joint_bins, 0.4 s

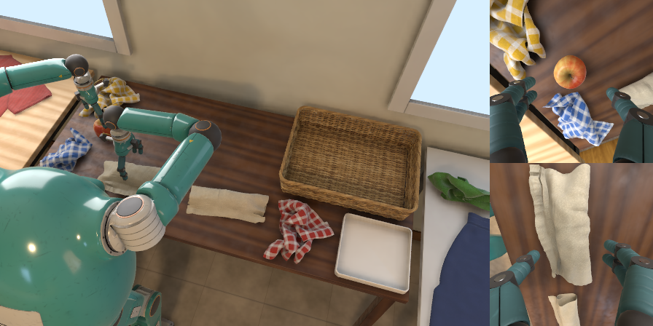R joints 91 32 -79 104 81 -83 88, 383 11 858, 0 0 -100, 100 6 0, 97, tips 0 -58 145, 12 57 147, -12 56 146. L joints 83 56 -70 85 -94 84 -79, 536 218 879, 0 0 -100, -58 -81 0, 108, tips 0 63 145, 12 -62 147, -12 -62 147. Torso joints 466. Base. Camera -326 -588 2050, 56 15 -81, 28 -96 2

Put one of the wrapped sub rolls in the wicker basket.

123 125 124 122 122 132 121 198 128 128 128 128 128 128 128 128 128 123 123 126 122 123 122 133 203 128 124 128 128 129 128 128 130 128 128 128 128 128
